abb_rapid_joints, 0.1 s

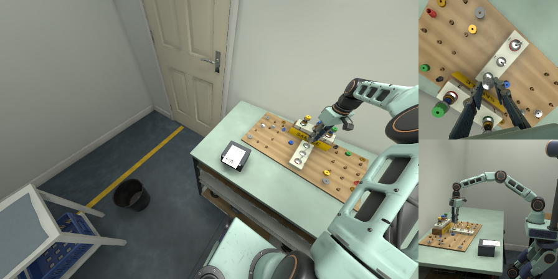R joints 9 56 23 60 -20 67 -38, 678 24 111, 1 1 -100, -76 65 0, 30. Torso joints 332. Base. Camera -20 181 672, 50 38 -78, 61 -80 0
MoveAbsJ [9.3,56.0,23.3,59.6,-20.3,67.4,-37.5], vmax, fine, tool0;
g_MoveTo 30.4;
Set_torso [332.3];
Set_base [0.0,0.0,0.0];

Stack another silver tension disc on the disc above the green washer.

MoveAbsJ [9.3,56.4,23.2,60.0,-20.4,66.8,-37.5], vmax, fine, tool0;
g_MoveTo 26.7;
